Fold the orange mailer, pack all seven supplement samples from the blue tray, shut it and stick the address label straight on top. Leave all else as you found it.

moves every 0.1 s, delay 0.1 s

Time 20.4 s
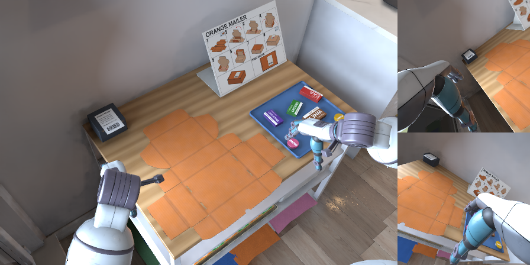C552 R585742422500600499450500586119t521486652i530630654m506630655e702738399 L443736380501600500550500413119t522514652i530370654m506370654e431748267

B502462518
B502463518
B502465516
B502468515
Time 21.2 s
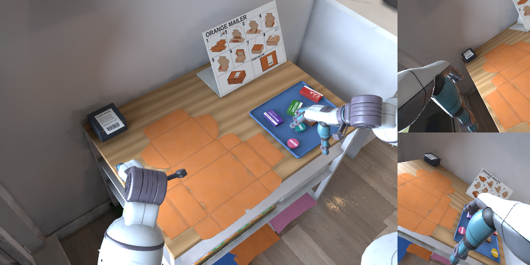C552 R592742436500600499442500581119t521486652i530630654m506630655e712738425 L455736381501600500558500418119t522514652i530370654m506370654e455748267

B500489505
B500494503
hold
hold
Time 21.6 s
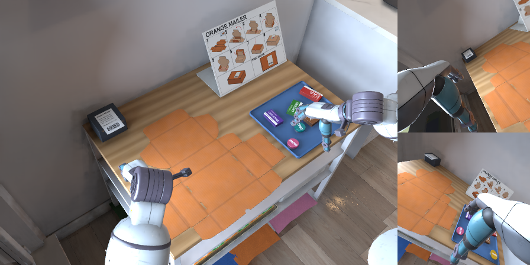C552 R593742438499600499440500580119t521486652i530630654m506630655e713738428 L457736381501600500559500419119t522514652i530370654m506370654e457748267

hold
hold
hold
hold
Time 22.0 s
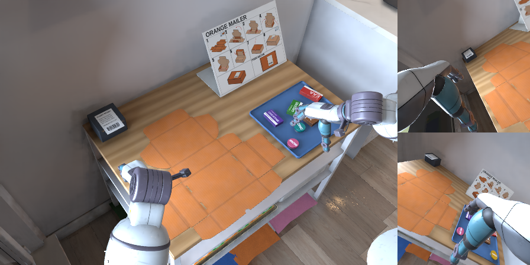C552 R593742438500600499440500580119t521486652i530630654m506630655e713738428 L457736381501600500559500419119t522514652i530370654m506370654e457748267

R500497500 L500497500
R500492500e498497500 L500492499e502499504
R500486499e498492499 L500486499e504495506
R500482499e498487498 L501482500e504490505
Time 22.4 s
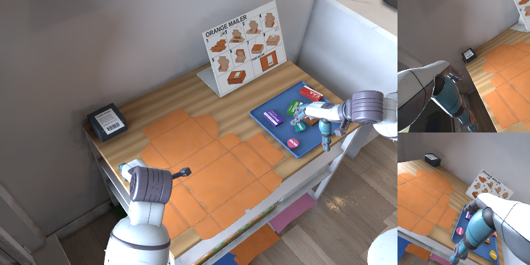C552 R593741438500600499440500580119t521486652i530630654m506630655e712738428 L457735381501600500559500419119t522514652i530370654m506370654e457748268

R501479499e498484499 L500478500e504485505
R500475500e497481499 L500475500e504483506
R500471500e496479500 L500470500e504480507
R500472500e497478499 L500472500e503479505
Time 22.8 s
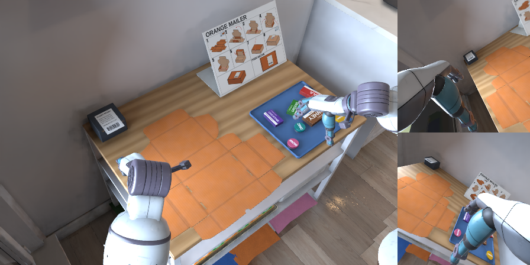C552 R593731438499600499440500580119t521486652i530630654m506630655e711731428 L457725381501600500559500419119t522514652i530370654m506370654e459742270

R500476500501500500500e499479498 L500476500e503480502
R500478500e500479498 L500478500e503481501
R500476500e499479498 L500476500501500501500e503480502
R500475500e499478498 L500475500e503480502
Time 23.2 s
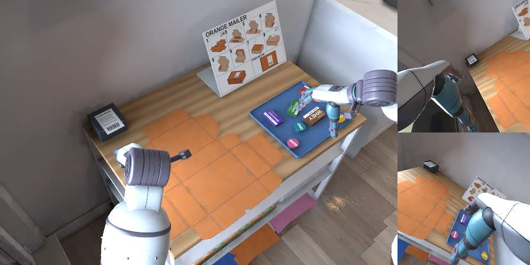C552 R593720438499600500440500580119t521486652i530630654m506630655e710722427 L457714381501600500559500419119t522514652i530370654m506370654e460733272

R500476500e500477498 L501476500e503479502
R500476500e501477498 L500476500e503478502
R500476500e501477498 L500475500e503477502
R500476500e501477498 L500476500e503477502
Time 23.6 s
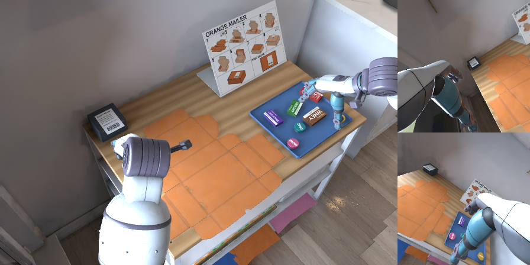C552 R593709438499600500440500580119t521486652i530630654m506630655e710710426 L457702381500600501559501419119t522514652i530370654m506370654e462722273

R500478500500500501500e502478497 L500478500e503479501
R500477500e501478497 L500478499e503479501
R500477500e501478497 L500477499e504479501
R500477500e501476497 L500477500e504478500
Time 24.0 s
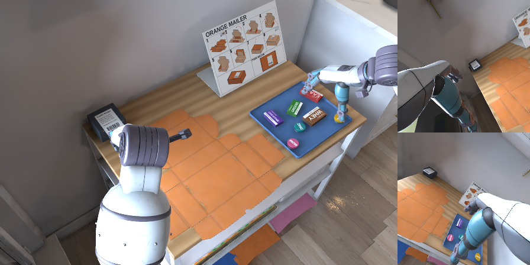C552 R593700438499600500440499580119t521486652i530630654m506630655e710703425 L457694381500600501559501419119t522514652i530370654m506370654e463716273

R500478500e502476496 L500478500e504478499
R500478500e502476496 L500478500e505478499
R500478499e502475495 L500476500e505477499
R500478499e502475495 L500478500e506478499
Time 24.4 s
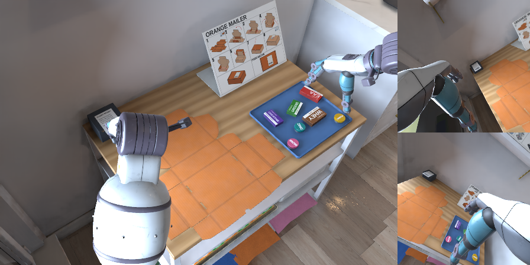C552 R593691438499600500440499580119t521486652i530630654m506630655e710693424 L457685381500600501559501419119t522514652i530370654m506370654e465706273

R500479500e502476495 L501480500e507479499
R500481501e503476494 L500482500e508480498
R500487501e505477492 L500487500e508481496
R500493500500500499500e504483493 L499494501499500500500e508487496
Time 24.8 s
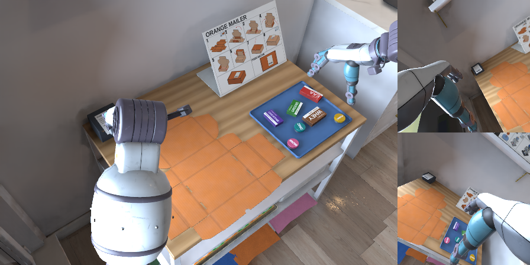C552 R593682438499600500440499580119t521486652i530630654m506630655e711683422 L457676381500600501559501419119t522514652i530370654m506370654e468697273

R500499501e502492496 L499500501e506496500
R499503501499500500500 L499504501499500499500
hold
hold
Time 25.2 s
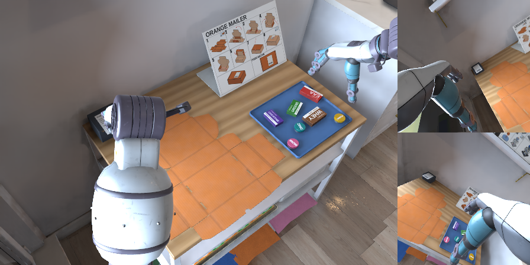C552 R593682438500600499440501580119t521486652i530630654m506630655e713679420 L457676381501600500559499419119t522514652i530370654m506370654e470695272

hold
hold
L501499500
L500503504501501500500
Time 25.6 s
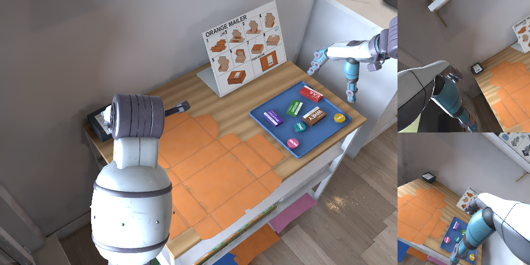C552 R593681438499600499440500580119t521486652i530630654m506630655e713679420 L457675381501600500559499419119t522514652i530370654m506370654e470695272

L499511510502504500500
L498519516503507501500
L498526522504509501500
L499533526505511501500e505519497
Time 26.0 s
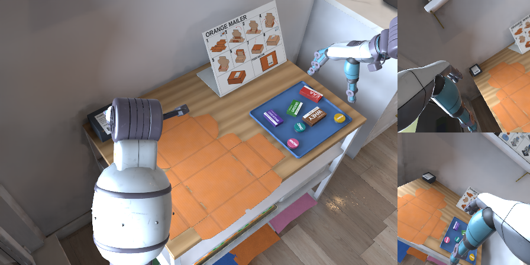C552 R593681438499600499440500580119t521486652i530630654m506630655e713679420 L457680385501600502555501416119t522514652i530370654m506370654e471697272

L500540530507512501500e506522495
L499546532509513501500e508527494
L500551533510513502500e510531494
L501554532511513502500e512532492
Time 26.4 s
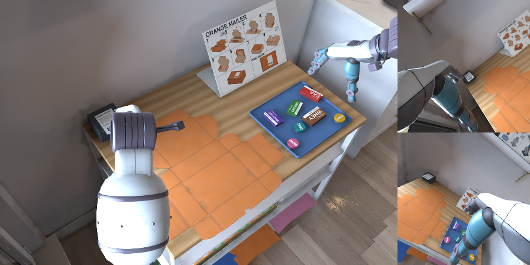C552 R593681438499600499440500580119t521486652i530630654m506630655e713679420 L457696397500599510539509409119t522514652i530370654m506370654e473706272

L502556531513512503500e513533491
L502556528513511503500e514533489
L502557523513509504500e514533489
L501553519513507504500e514531488
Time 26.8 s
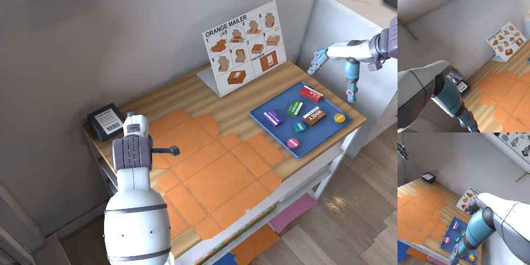C552 R593681438499600499440500580119t521486652i530630654m506630655e713679420 L458718411500597526523525406119t522514652i530370654m506370654e478719269

L501549516512506504500e514528488
L501545512511504504500e514525489
L501538508510503504500e513521490
L501532505508502504500e511518491
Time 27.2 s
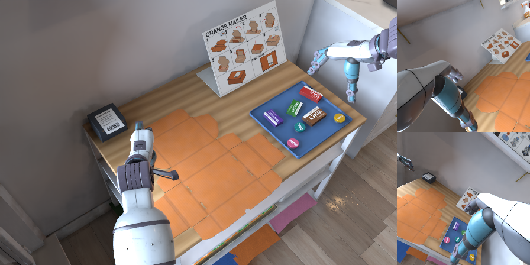C552 R593681438499600499440500580119t521486652i530630654m506630655e713679420 L458739418498591541513541410119t522514652i530370654m506370654e484730265

L501524503506501503500e508513493
L500517501504500502500
L499507501
hold
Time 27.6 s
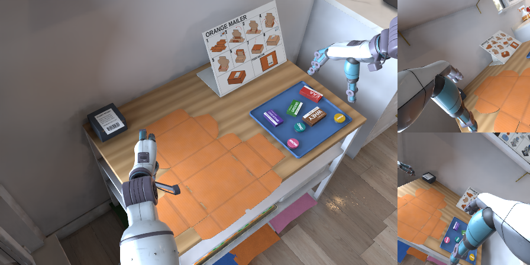C552 R593681438499600499440500580119t521486652i530630654m506630655e713678420 L458749420495587549509549414119t522514652i530370654m506370654e487736262

hold
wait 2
R499501499499500500500
R496503497498499501500
R493505494496499502500
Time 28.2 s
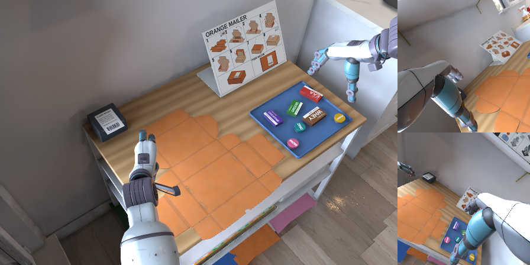C552 R593681438499600499440501580119t521486652i530630654m506630655e712679420 L458750420495587550509550414119t522514652i530370654m506370654e488736262

R491508492494498504500
R488509489492498505500e502504499
R486511486490498506500e502504499
R484511483487497508500e502506498
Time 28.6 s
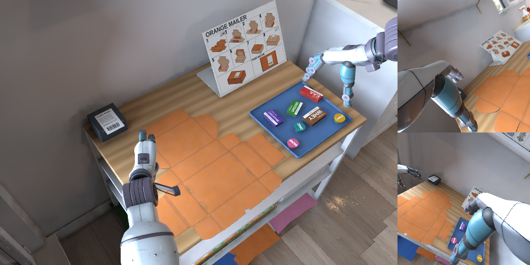C552 R589684434495599491438504579119t521486652i530630654m506630655e712680420 L458750420495587549509550414119t522514652i530370654m506370654e488736262

R482513480485497509500e502510498
R480511478482498510500e501510498
R478510476480499511500e501511498
R477507474478499512500e502512497
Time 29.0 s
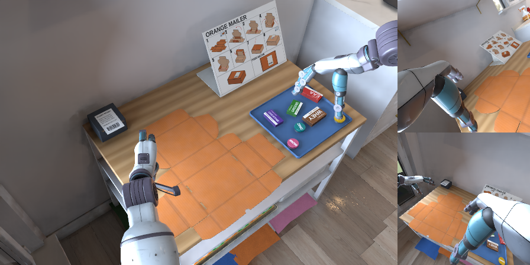C552 R581689425484594470435513575119t521486652i530630654m506630655e712684419 L458750420495587549509550414119t522514652i530370654m506370654e488736262

R477505472475500513500e503513496
R477502472472501513500e503514496
R478498475470503513500e503515496
R478493478467505514500e503517495
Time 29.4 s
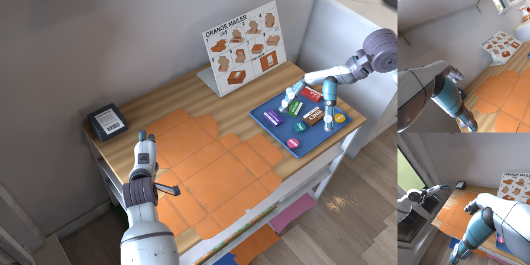C552 R569690411468571437431528567119t521486652i530630654m506630655e712690418 L458750420495587550509550414119t522514652i530370654m506370654e488736262

R478489482464506514500e504518494
R479485489462508514500e504518493
R481483498460510513500e505518493
R483482507458512512500e505519492
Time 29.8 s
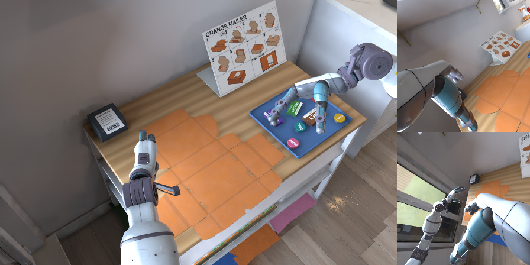C552 R561684404453532417430543556119t521486652i530630654m506630655e713695416 L458750420495587550509550414119t522514652i530370654m506370654e488736262

R485484518456514511500e505520492
R487486530454516510500e506520491
R489492542452517509500e505520491
R491495553451518509500e502520491
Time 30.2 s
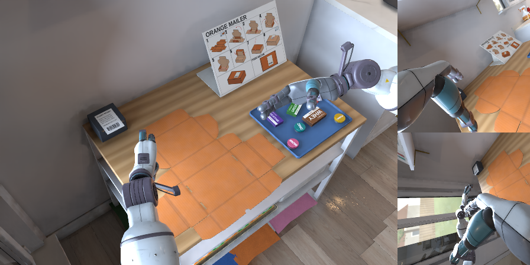C552 R554675411437473427431562537119t521486652i530630654m506630655e715703413 L458750420495587549509550414119t522514652i530370654m506370654e488736262

R492497562451518509500e497521492
R492496569450517510500e490523494
R492495575449516511500e482524497
R494498578448515512500e477525498
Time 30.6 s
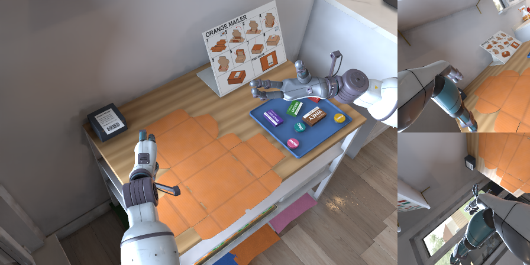C552 R550670442433427486426567503119t521486652i530630654m506630655e711714410 L458749420495587550509550414119t522514652i530370654m506370654e488736262

R495505578448514512500
R497516574448513512500
R498529568447512512500
R498541561446510512500e470525494
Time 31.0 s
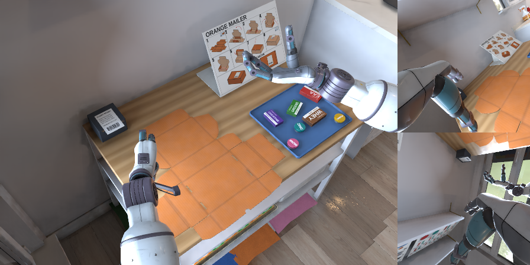C552 R549673473447428544416549478119t521486652i530630654m506630655e703721410 L458750420495587550509550414119t522514652i530370654m506370654e488736262

R497550552447509511500e470524493
R494560540448508510500
R492566528448507510500
R490567516449505510500e471521491
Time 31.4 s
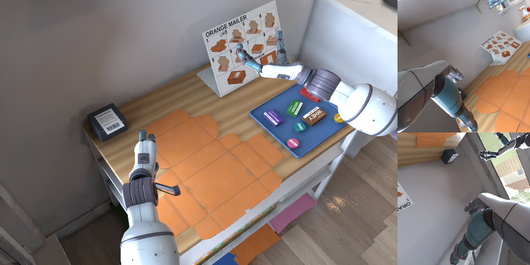C552 R548699498465480592406507466119t521486652i530630654m506630655e688732407 L458750420495587549509550414119t522514652i530370654m506370654e488736262

R488567505451504509500e472520491
R485565494453502507500e473518490
R485560487455502506500e474516491
R486550483458501506500e476513492
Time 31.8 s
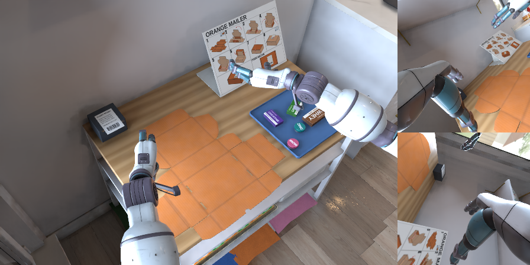C552 R544726499469534589406478475119t521486652i530630654m506630655e680738404 L458750420495587549509550414119t522514652i530370654m506370654e488736262

R489543482462500505500e479511493
R493532485467499504500e481507495
R496523488471498503500e483503497
R498516490475497503500e485502498
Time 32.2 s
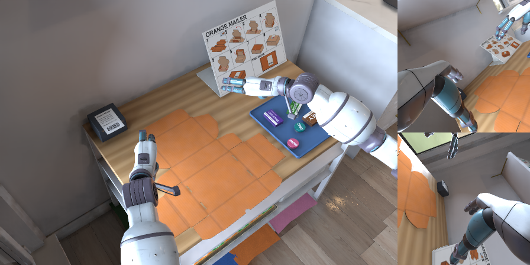C552 R539745491465573559408461493119t521486652i530630654m506630654e672743401 L458750420495587550509550414119t522514652i530370654m506370654e488736262

R500510493479497503500e487501500
R501505493481496503500e489500500
R501502494484496503500e490499501
R501499494486496503500e491499500
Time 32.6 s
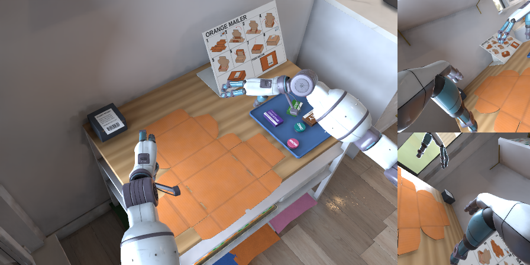C552 R538751486459586531410456502119t521486652i530630654m506630655e666744400 L458750420495587549509550414119t522514652i530370654m506370654e488736262

R501500493487496503500
R500498494489496503500
R500498495491497503500
R501498496493497503500
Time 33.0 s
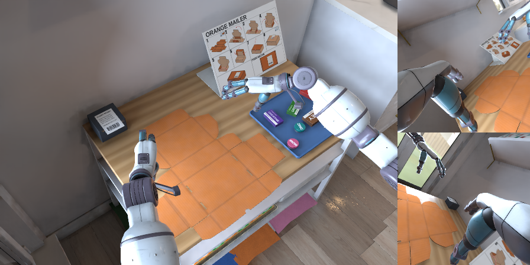C552 R538750482453588511412452505119t521486652i530630654m506630654e662743401 L458750420495587550509550414119t522514652i530370654m506370654e488736262

R501499497495498502500
R500499498497499501500
R500499499498499501500
hold
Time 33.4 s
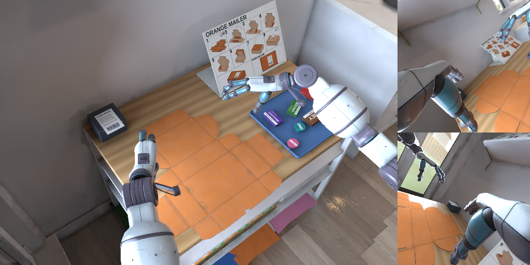C552 R538750480450587504414450506119t521486652i530630654m506630654e662743401 L458750420495587549509550414119t522514652i530370654m506370654e488736262

R500500500500500500500
hold
hold
R500520500t500502501i500498501m500497500 L500520500t500498501i500502501m500503500
